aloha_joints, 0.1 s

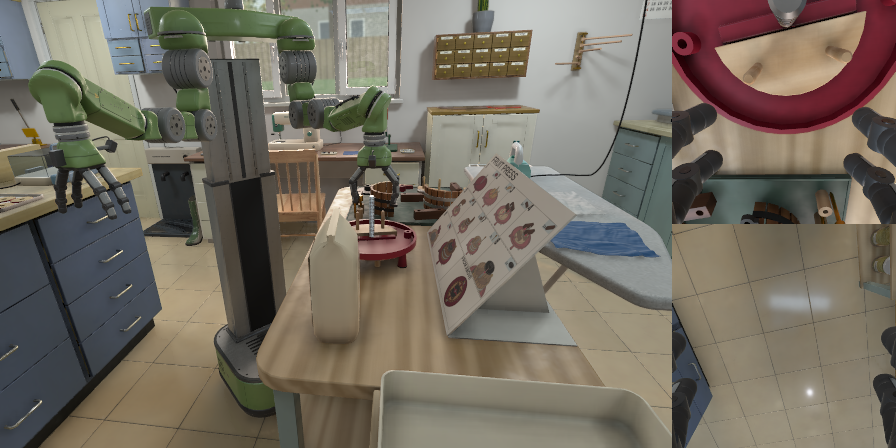R joints 48 3 82 32 108 161 27, 393 -548 216, 0 0 -100, 84 55 0, 126, tips 18 -74 147, 18 74 147, -18 74 147, -18 -74 147. L joints -10 16 67 22 47 -131 100, 595 106 144, 0 1 -100, -75 -66 -1, 91, tips 18 53 147, 18 -53 147, -18 -53 147, -18 53 147. Torso joints 822. Base. Camera 1333 -580 462, -75 55 -37, 60 80 -3
[-0.179, 0.271, 1.170, 0.376, 0.827, -2.295, 1.741, 0.72, 0.018, 0.053, 0.147, 0.018, -0.053, 0.147, -0.018, -0.053, 0.147, -0.018, 0.053, 0.147, 0.843, 0.051, 1.437, 0.565, 1.887, 2.815, 0.468, 1.00, 0.018, -0.074, 0.147, 0.018, 0.074, 0.147, -0.018, 0.074, 0.147, -0.018, -0.074, 0.147, 0.822, 0.000, 0.000, 0.000]

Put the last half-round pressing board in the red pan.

[-0.145, 0.214, 1.217, 0.413, 0.858, -2.357, 1.581, 0.75, 0.018, 0.055, 0.147, 0.018, -0.055, 0.147, -0.018, -0.055, 0.147, -0.018, 0.055, 0.147, 0.842, 0.052, 1.434, 0.566, 1.888, 2.814, 0.469, 1.00, 0.018, -0.074, 0.147, 0.018, 0.074, 0.147, -0.018, 0.074, 0.147, -0.018, -0.074, 0.147, 0.822, 0.000, 0.000, 0.000]
